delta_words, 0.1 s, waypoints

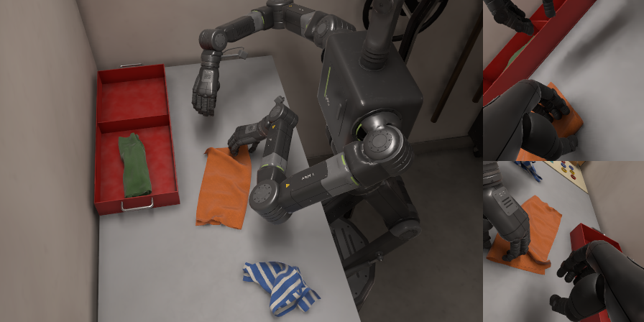R -96 1107 1090, -2 100 -9, -19 -9 -98, 27, tips 15 25 124, 21 68 126, 4 67 125, -12 68 121, -28 70 109. L 12 1216 1011, -9 100 1, 98 9 -16, 32, tips 15 -23 125, 21 -70 125, 4 -71 125, -12 -71 122, -28 -73 109. Base. Camera 1234, 0 79 62, 100 0 0

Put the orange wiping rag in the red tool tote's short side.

R near 1 open 1t500500500i500500500m500500500r500501500l499500501 L right 1 down 4 near 1 tipaway 0 open 1t500500500i501500500m500500500r499500501l499500500 B500500500
